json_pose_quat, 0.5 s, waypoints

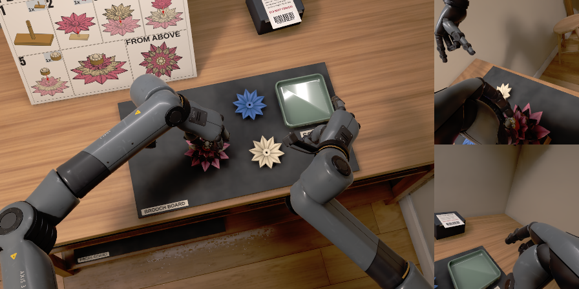R 538 -297 177, 43 13 -89, 61 -77 19, 71, tips 17 -13 122, 29 105 124, 6 44 75, -13 40 67. L 553 -48 85, -1 -3 -100, 26 97 -3, 16, tips 17 -31 123, 25 -64 125, 6 -63 124, -13 -40 59. Camera 128 -9 1280, 33 -5 -94, -12 -99 1
{"right": {"position": [0.538, -0.297, 0.177], "rotation": [0.017, 0.911, 0.341, 0.230], "gripper": 0.071, "thumb": [0.017, -0.013, 0.122], "index": [0.029, 0.105, 0.124], "middle": [0.006, 0.044, 0.075], "ring": [-0.013, 0.040, 0.067]}, "left": {"position": [0.553, -0.048, 0.085], "rotation": [0.001, -0.130, -0.991, 0.016], "gripper": 0.016, "thumb": [0.017, -0.031, 0.123], "index": [0.025, -0.064, 0.125], "middle": [0.006, -0.063, 0.124], "ring": [-0.013, -0.040, 0.059]}}

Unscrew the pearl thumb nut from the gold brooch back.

{"right": {"position": [0.539, -0.297, 0.177], "index": [0.029, 0.105, 0.123], "middle": [0.006, 0.043, 0.075]}, "left": {"position": [0.551, -0.049, 0.084], "rotation": [-0.004, 0.358, -0.933, 0.021], "gripper": 0.001, "thumb": [0.018, -0.035, 0.122], "index": [0.025, -0.061, 0.124], "middle": [0.006, -0.062, 0.124], "ring": [-0.013, -0.041, 0.059]}}
